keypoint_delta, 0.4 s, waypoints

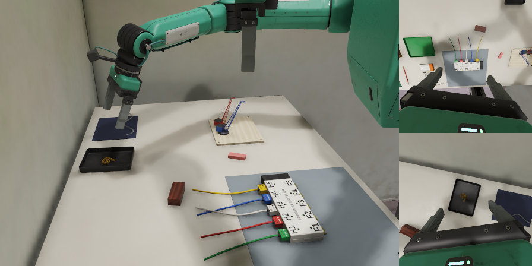R -242 385 893, -37 93 -9, -46 -9 88, 110. L 81 161 626, 0 100 0, 11 0 99, 110. Base. Camera 528, -1 45 89, 100 2 0

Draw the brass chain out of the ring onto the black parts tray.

R503468501501501500501502500 L500500500499500500499500500 B500500500
